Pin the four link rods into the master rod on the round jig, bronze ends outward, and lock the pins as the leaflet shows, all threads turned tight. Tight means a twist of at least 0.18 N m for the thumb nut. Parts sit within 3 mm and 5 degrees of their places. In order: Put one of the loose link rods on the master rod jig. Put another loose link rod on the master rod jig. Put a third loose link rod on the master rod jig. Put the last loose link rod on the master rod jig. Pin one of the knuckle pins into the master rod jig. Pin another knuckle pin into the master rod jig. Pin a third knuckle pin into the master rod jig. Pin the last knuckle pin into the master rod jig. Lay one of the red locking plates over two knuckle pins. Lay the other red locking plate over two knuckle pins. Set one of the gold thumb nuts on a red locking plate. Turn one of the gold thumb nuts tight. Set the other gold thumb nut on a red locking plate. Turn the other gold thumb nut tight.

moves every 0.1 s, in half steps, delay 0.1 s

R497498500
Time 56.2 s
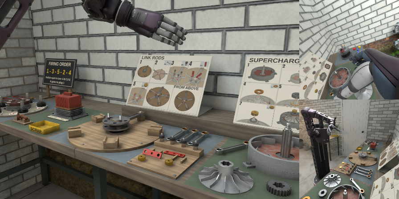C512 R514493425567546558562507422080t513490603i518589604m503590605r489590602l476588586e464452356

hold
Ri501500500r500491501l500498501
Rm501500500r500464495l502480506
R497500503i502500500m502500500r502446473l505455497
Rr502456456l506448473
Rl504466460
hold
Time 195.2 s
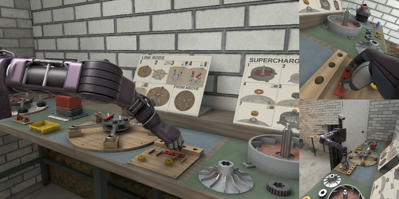C512 R520586453523590536585499447013t513521605i513557605m505537563r492534555l482533550e472520391

Rt500505500i500495500
Rt500504500i500495500
Rt500505500i501494500
Rt500505500i501494500
Rt500505500i501494500
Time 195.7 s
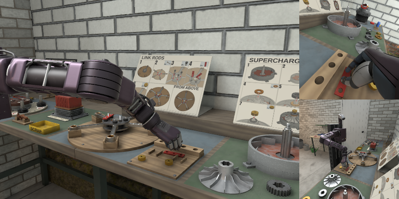C512 R520586453523590536585499447003t513527605i513549606m505537563r492534555l482533550e472520391

Rt499505500i500494500
Rt499505500i500494499
Rt500502500i500499500
Rt500490502i499514502
Rt500479502i497529502
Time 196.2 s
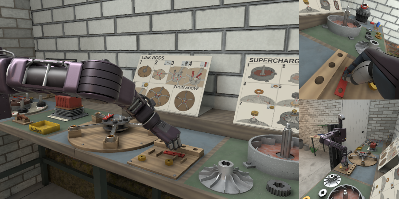C512 R520586453523590536585499447000t512532605i514543605m505537563r492534555l482533550e472520391

Rt501467500i499539499
Rt501467497i500530498
Rt500476496
Rt500486497i501511497
Ri500507498
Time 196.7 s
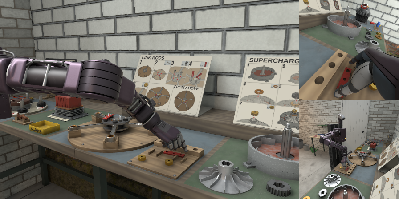C512 R520586453523590536585499447054t513493604i513583606m505537563r492534555l482533550e472520391

hold
hold
R499486502494490498500t500506501i500494501
R499474502488478495500t500511499i500488497
R499478502481458492500t500513495i500489495
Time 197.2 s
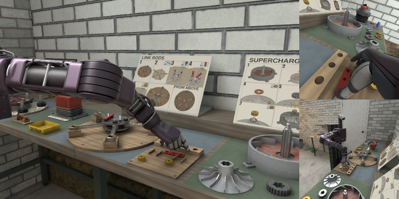C512 R521585453523591535587497450056t513492604i513585605m505537563r492534555l482533550e472520390

R499492502474440491500t500513488i500488486
R499504502467424490500t500511488i500490489
R500506503467418490500t500511492i500490493
R500506503467412493500t500511496i501490498
R499506504468412494500t501510499i501495500
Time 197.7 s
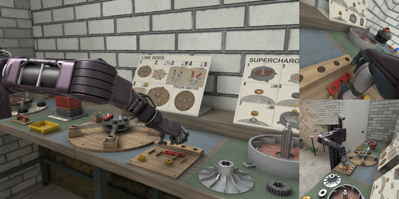C512 R521584453515596524599485497029t513510592i513567592m505537563r492534555l482533550e469519384

R499506502470414498500t501504499i501495500
R499508502473416501500
R500506503477422502500t500499500
R502504504482430503500t499500500i500499500
R502506504485440505500t500501500
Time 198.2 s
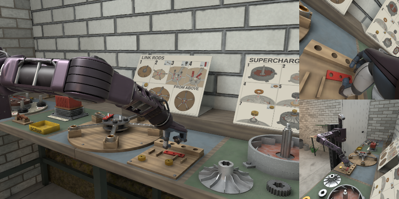C512 R520586453504600507573492568017t514518591i514559592m505537563r492534555l482533550e469517383

R499514504488452505500i500497499m500500499
R496518505492466503500t501502500i500499500m500499500
R496512502t500501500
R497504500i500501500
hold
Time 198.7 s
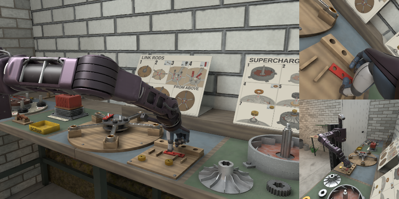C512 R521589454500600500551500586014t514520591i514558592m505536563r492534555l482533550e471517387

Rm500501500
hold
hold
R496498502
hold
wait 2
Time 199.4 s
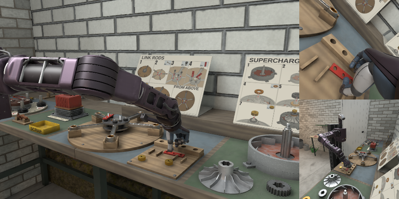C512 R521589454500600500551500586015t514520590i514559591m505537563r492534555l482533550e471517387

R480502499e495506485
R464506499
R454510498
R460512497
R473516501
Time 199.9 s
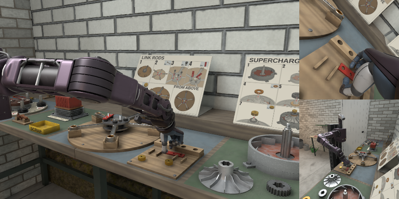C512 R515591453500600500551500586015t514520590i514559591m505537563r492534555l482533550e469518384

R486520501
R491514495
R491506489
R489502485i500500501
R489500485
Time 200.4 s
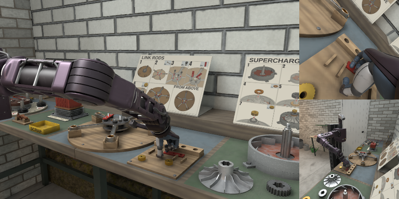C512 R512594451500600500551500586015t514520590i514559591m505537563r492534555l482533550e468519382

R489500485
R489500485
R492494491
R497490497
R500484503
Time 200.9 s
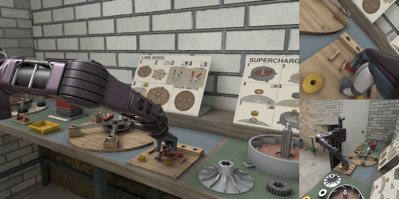C512 R510593449500600500551500586015t514520590i514559592m505537563r492534555l482533550e466520379

R499484504
hold
R499494502
hold
hold
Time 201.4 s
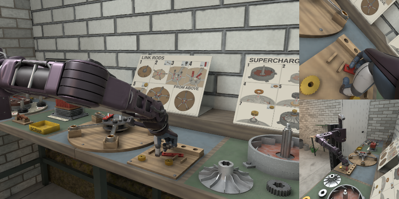C512 R510591449500600500551500586015t514520590i514559592m505537563r492534555l482533550e466519378

hold
R506500505500486500500
R515500510500472500500
R525502514500462500500
R525502514500460500500
R522504514500464500500
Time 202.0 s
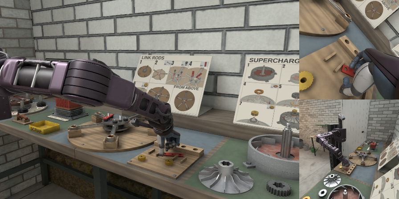C512 R513591450500600500538500593015t514520590i514559592m505537563r492534555l482533550e468519382

R517508511500470500500
R509514508501482498500
R503518503
hold
R497506500498500499500
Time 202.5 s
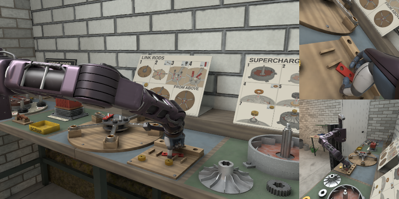C512 R517594452500600501518499598015t514520590i514559592m505537563r492534555l482533550e471523388

hold
R497502500
hold
Rt500505500i500496501
hold
Ri500495500
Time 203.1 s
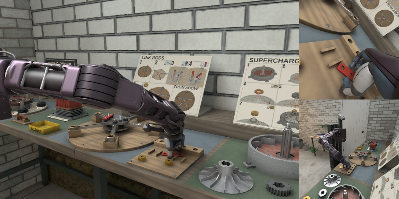C512 R517594452500600500518500598012t514522591i514557591m505537563r492534555l482533550e471523388

Ri501495500
Rt501502500i501495500
Rt500499499i500499499m500500499
Rt500502498i500497498m500500497r500500498l500500498
hold
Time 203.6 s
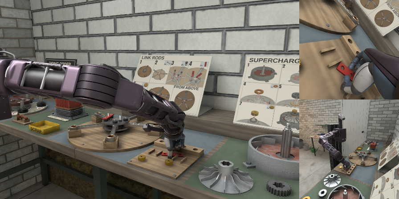C512 R517595452500600500518500598008t514524591i515553591m505537562r492534555l482533550e471523388

Rt500504499i500496500m500500497r500500497
Rm500500497l501500498
Rr500500498
Rm500500497r500500498l501500498
R497498500r500500498l500500498
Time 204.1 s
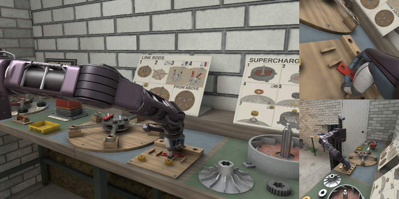C512 R517595452500600500518500598008t514524590i515553591m505537558r492534552l482533547e471523388

R497492500
R497486500t501503499m500500498r500501498
R497480500t501504499i501495498l500501499
R497478500
R499476502
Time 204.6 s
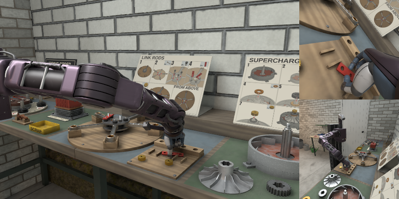C512 R517593452500600500518500598008t514524590i515553592m505537555r492534549l482534545e471522388

R499476502
R499476502
R497480500
hold
R497496500
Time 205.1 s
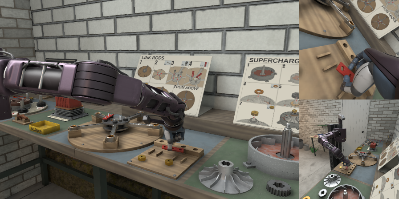C512 R517588452500600500518500598008t515524591i515552592m505537554r492535549l482534544e470520386

hold
hold
R496472502
R493442505500498497500
R479414519505492485500
R460404534509486471500
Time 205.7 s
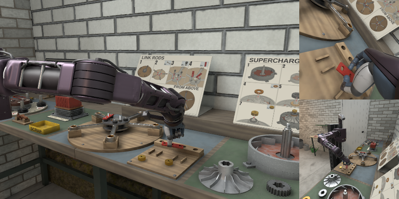C512 R517583452501600500518500598008t515524591i515552592m505537554r492535549l482534544e470519385

R440404554514478459500
R429410568515472455500e482484472
R420428579515466458500
R413444586513464466500
R409466594510462479500
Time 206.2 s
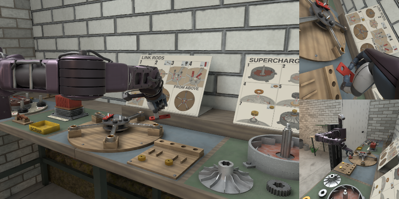C512 R503561467532594514495487599008t515524591i515552592m505537554r492535549l482534544e466515379

R410482596505460488500
R410500599496460499500e534480577
R410508599488460505500e536472596
R411518601475462510500e535466622
R413526599466464513500
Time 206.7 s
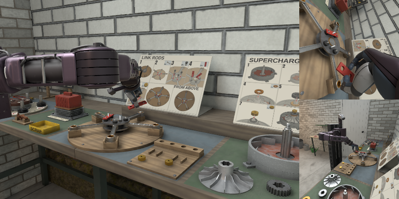C512 R484558488531592523466488593008t515524591i515552592m505537554r492535549l482534544e472511392

R422532591457470513500
R432536576457476510500
R457542547471484507500
R478546523
R495532503497498500500
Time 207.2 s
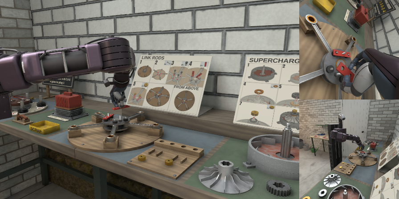C512 R467568507519598499445512582008t515524591i515552592m505537554r492535549l482534544e476509426

R498512499
hold
hold
hold
R497508500
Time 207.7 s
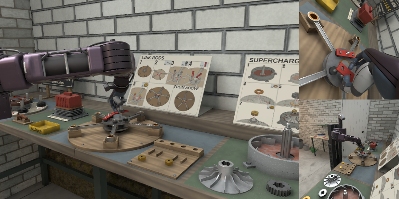C512 R467571508519598499444512582008t515524591i515552592m505537554r492535549l482534544e476509426

R496516499502500501500
R496520499
R497518500e500504503
R497518500
R497516500
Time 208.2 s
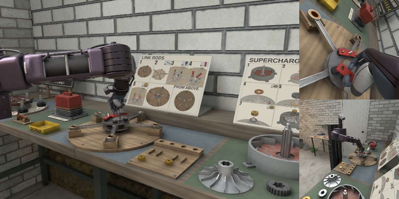C512 R466575507518598499444511582008t515524591i515552592m505537554r492535549l482534544e476511427

R497516500
R498514499
R497510500
R497504500
hold
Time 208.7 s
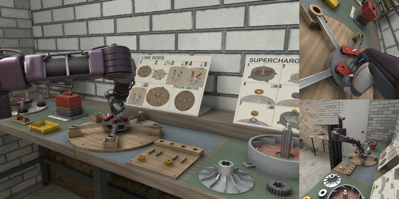C512 R466578507519598499444511582008t515524591i515552592m505537554r492535549l482534544e476512427

hold
Ri501496498r500501499
Rt500501499i500499499r500500499
Rt500499500i500501500r500499500
Rt500496500i500503500r500500501
Rt499494500i499506500
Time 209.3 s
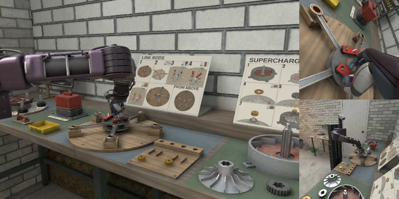C512 R466578508519598499444511582008t515524591i515553592m505537554r492535548l482534544e476513427

Ri499508500m500500504r500500502l500500501
Ri499506500m500500505r500498503
Rm500500505r500498503l501498503
Rm500500504r500499503l501498503
Rm500500503
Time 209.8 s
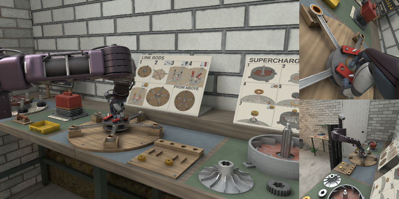C512 R466578507519598499444511582018t514518591i514561592m505537559r492533552l482533546e476512427

R497494500
R497474500r500500501l500500501
R497448500m500500501r500500501l500500501
R497434500l500500501
R497438500r500501501l500500501
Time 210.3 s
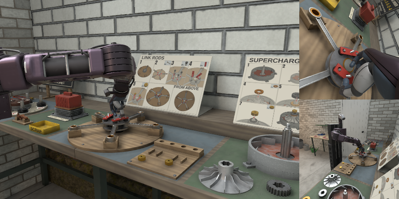C512 R466572508519598499444511582018t514518591i514561592m505537562r492533554l482532549e476509426

R497460500
hold
Rl500501501
hold
hold
Rt500500501i500501502m500500501
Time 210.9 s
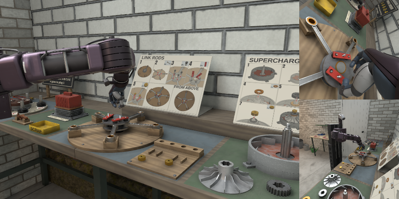C512 R466566508519598499444511582018t514518591i514561592m505537562r492534555l482533550e476507425

Rt501496507i500507508m499500510
Rt501486512i501517512m499512529
Rt499476512i503523510m499531539
Rt499476506i505519505m501549532
Ri504508501m501537515
Rt499494498i504503499m501524501
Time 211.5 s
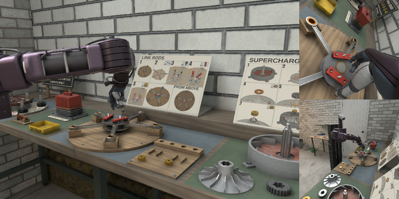C512 R466566508519598499444511582074t513493604i517587605m504573606r492534555l482533550e476507425

Rm500511499
hold
Rt500499500m500503500
R500498497t500507502i500499500m500495500
R510502479513506498500t500517502i500490500m500488500e503500460
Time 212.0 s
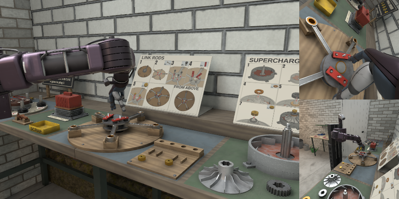C512 R466566507519598499444511582080t512490603i520584606m505588605r492534555l482533550e476507425

R521508454525516495500t500516501m500488500
R535514419539528491500t500511500m500488500
R545518391546536489500t500509499i500494499m500488500
R553520380540542490500t500505500i500490500m500488500
R560522378528548492500t500506500i500490500m500495500
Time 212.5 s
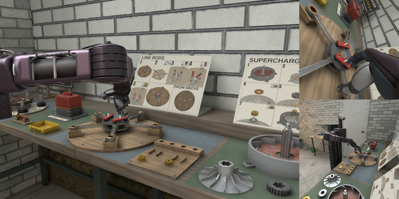C512 R476569489527594522464489593047t513510604i520571606m505569605r492534555l482533550e473514395

R570522381513550500500t500504500i500496500m500496500
R574522382501550508500t500502500
R569522380490548521500t500506499i500498499m500495499r500500499l500500498
R557520375484548534500t500501500i500498500m500499500r499500500l500499500
R533520381482544545500t500505499i500495499m500498499r500500499l500500499
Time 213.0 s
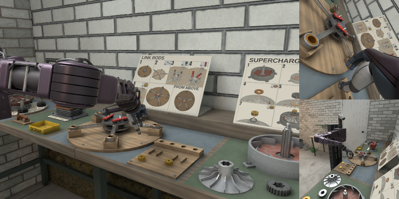C512 R492574460525596511505487599035t513516604i520564605m505563605r492534555l482533549e461519371

R512520394483538548500t500499500i500499500m500501500r500500501l500500501
R497532429487524536500
R496544462492512522500
R496538489i500501500
hold
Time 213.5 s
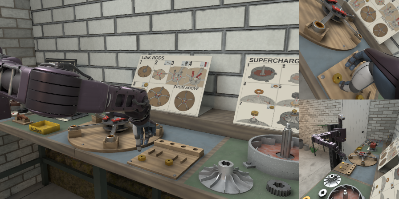C512 R492582443500600500526500597035t512515604i520563605m505564605r492534556l482533550e456521365

R499504502
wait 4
R499498504
hold
hold
hold
